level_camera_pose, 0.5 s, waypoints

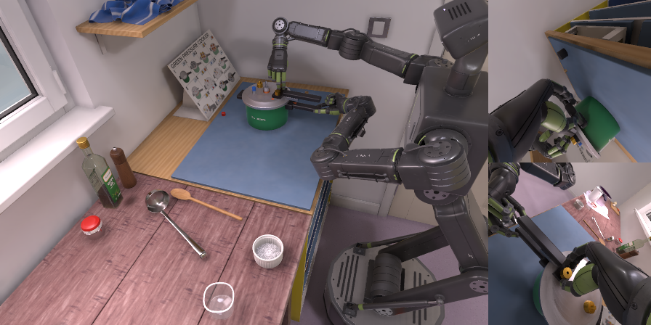R 108 690 1240, 0 100 0, -19 0 -98, 29, tips 15 24 125, 24 69 125, 6 69 125, -10 40 66, -22 39 59. L 248 762 1142, -89 30 34, -42 -27 -87, 23, tips 15 -27 124, 24 -64 126, 6 -67 125, -10 -43 56, -22 -42 51. Base. Camera 877, -5 67 74, 100 7 0
R527672560500600500481500402029t500500500i500500500m500500500r500500500l500500500 L562691536411530534458473413023t500500500i500500500m500500500r500500500l500500500 B500500500

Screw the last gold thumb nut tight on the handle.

R527672560500600500479500402019t500506500i500495500m500495500 L562690535411530534458474413008t498491498i500501500m500509497
